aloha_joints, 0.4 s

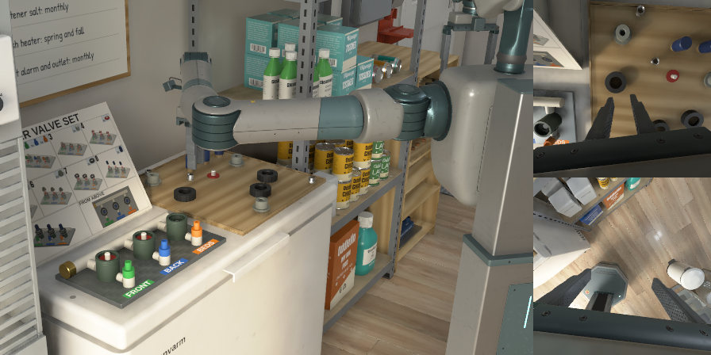R joints 112 35 -81 110 -65 103 -100, 504 -140 1162, 0 0 -100, 0 -100 0, 128. L joints 96 96 -90 103 91 -96 61, 393 667 962, -1 0 -100, 82 -57 0, 34. Torso joints 673. Base. Camera -1382 915 1691, 89 -22 -40, -23 -97 4
[1.669, 1.683, -1.564, 1.791, 1.581, -1.678, 1.073, 0.27, 1.956, 0.603, -1.419, 1.916, -1.137, 1.798, -1.753, 1.00, 0.673, 0.000, 0.000, 0.000]

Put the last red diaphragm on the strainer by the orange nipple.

[1.625, 1.450, -1.548, 1.688, 1.585, -1.645, 1.202, 0.27, 1.957, 0.604, -1.419, 1.917, -1.136, 1.798, -1.752, 1.00, 0.673, 0.000, 0.000, 0.000]
